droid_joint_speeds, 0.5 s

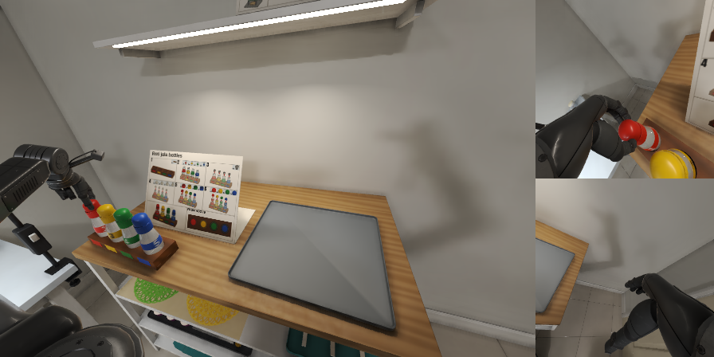R joints 123 35 -60 97 83 -115 58, 447 -157 408, 0 0 -100, 100 0 0, 96, tips 15 -12 123, 21 106 124, 4 106 125, -13 107 122, -28 104 102. L joints 80 114 -68 61 74 -67 33, 131 878 166, 0 0 -100, -14 -99 0, 33, tips 16 -22 124, 25 -70 125, 7 -71 125, -10 -43 56, -22 -42 51. Torso joints 218. Base. Camera 121 60 511, 65 58 -49, 63 -77 -7

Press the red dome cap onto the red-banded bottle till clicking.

[0.00, 0.01, 0.00, 0.00, 0.00, 0.00, 0.00, 0.00, 0.000, 0.000, 0.000, 0.000, 0.000, 0.000, 0.000, 0.000, 0.000, 0.000, 0.000, 0.000, 0.000, 0.000, 0.000, -0.01, 0.01, 0.03, 0.01, -0.01, -0.02, 0.00, 0.60, -0.008, 0.070, 0.022, 0.005, -0.040, 0.010, 0.001, -0.040, 0.013, 0.000, 0.000, 0.000, 0.000, 0.000, 0.000, 0.000, 0.000, 0.000, 0.000]
